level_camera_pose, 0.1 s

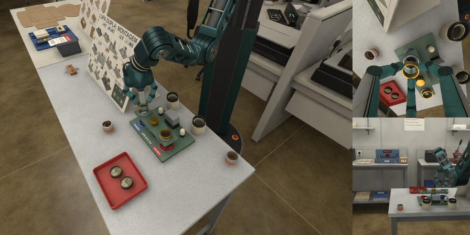R -113 469 514, 1 100 0, 96 -1 -29, 35, tips 0 -28 152, 22 13 152, -21 12 151. Base. Camera 588, 1 73 69, 100 -1 0
R472617379501600500596499471035t500500500i500500500m500500500 B500500500

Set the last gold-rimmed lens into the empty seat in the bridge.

R471618379500600500595500470020t500507498i491495497m508496497
